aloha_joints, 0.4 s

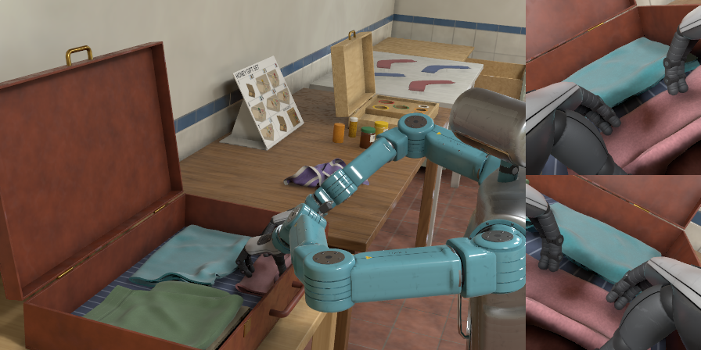R joints 117 27 -114 98 -127 45 -82, 634 -48 30, 5 32 -95, 100 1 5, 72, tips 11 -10 123, 21 77 125, 5 77 125. L joints 97 32 -88 100 46 -62 86, 631 60 29, 6 -31 -95, -100 -4 -5, 72, tips 11 11 123, 21 -77 125, 4 -77 126. Torso joints 160. Base. Camera 64 1562 830, 34 -88 -33, -92 -38 6
[1.693, 0.566, -1.541, 1.750, 0.811, -1.077, 1.493, 0.76, 0.011, 0.011, 0.123, 0.021, -0.077, 0.125, 0.004, -0.077, 0.126, 2.038, 0.480, -1.998, 1.718, -2.210, 0.787, -1.428, 0.75, 0.011, -0.010, 0.123, 0.021, 0.077, 0.125, 0.005, 0.077, 0.125, 0.160, 0.000, 0.000, 0.000]

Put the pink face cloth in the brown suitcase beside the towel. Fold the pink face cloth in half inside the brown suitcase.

[1.739, 0.560, -1.508, 1.714, 0.968, -1.105, 1.395, 0.49, 0.015, -0.008, 0.125, 0.021, -0.068, 0.125, 0.004, -0.069, 0.126, 2.097, 0.471, -1.989, 1.675, -1.982, 0.784, -1.602, 0.50, 0.015, 0.008, 0.124, 0.021, 0.068, 0.125, 0.004, 0.068, 0.125, 0.160, 0.000, 0.000, 0.000]
